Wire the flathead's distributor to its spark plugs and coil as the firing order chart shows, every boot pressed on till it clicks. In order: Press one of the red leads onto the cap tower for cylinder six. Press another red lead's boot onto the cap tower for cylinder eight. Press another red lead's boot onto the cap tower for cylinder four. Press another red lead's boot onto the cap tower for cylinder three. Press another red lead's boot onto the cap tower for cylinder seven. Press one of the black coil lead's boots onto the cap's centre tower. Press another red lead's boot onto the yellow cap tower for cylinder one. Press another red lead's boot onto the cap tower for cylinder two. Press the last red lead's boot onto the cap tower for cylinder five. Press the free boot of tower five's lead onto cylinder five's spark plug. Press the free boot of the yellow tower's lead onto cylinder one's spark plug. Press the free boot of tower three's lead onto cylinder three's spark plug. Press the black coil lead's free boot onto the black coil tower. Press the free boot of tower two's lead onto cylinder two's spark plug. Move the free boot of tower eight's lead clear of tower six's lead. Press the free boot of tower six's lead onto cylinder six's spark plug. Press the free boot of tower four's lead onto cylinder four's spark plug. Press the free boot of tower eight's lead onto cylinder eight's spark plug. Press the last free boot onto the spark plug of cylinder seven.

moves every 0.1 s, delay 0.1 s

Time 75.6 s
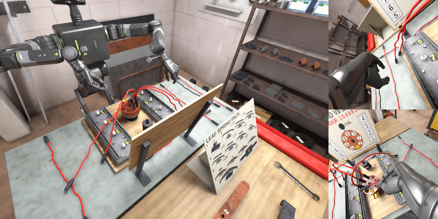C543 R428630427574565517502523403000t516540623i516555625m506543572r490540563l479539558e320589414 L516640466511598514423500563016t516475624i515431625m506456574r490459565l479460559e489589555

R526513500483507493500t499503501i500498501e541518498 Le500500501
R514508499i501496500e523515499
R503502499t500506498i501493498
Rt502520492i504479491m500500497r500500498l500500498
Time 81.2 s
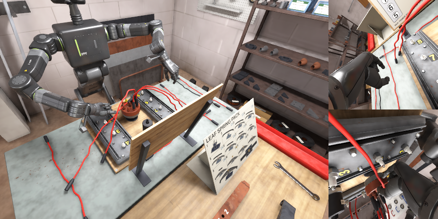C543 R436665416592526530461566564018t515524624i515571626m506544575r490540566l478540559e331622415 L516640466511598514423500563016t516475624i515431625m506456574r490459565l479460559e489589555

Ri500495500
Rt500503500i500496500
Ri500497500
Rt500503500
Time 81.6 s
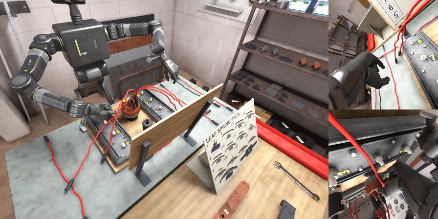C543 R436665416592526530461566565011t515528624i515565626m506544575r490540566l478540559e331622415 L516640466511599514423500563016t516475624i515431625m506456574r490459565l479460559e489589555

Rt500503500
Rt500501500i500497499m500500499
Rt501509497i502488496m500500498r500500498l500500499
Rt500499500i500499500m499500500r501500500l500500501
Rt501507498i501494498m500500499r500500499l501500500
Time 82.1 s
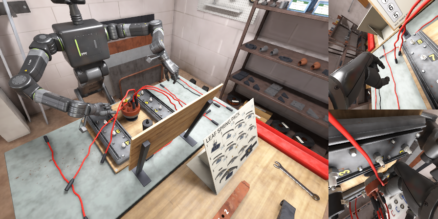C543 R436665416592526530461566565001t516534623i516557624m506544573r490540565l478540559e331622415 L516640466511599514423500563016t516475624i515431625m506456574r490459565l479460559e489589555

Rt499496502i499505502m500500501r500500501l501500501
Rt500501501i500500501
hold
Rt500504500i500496500
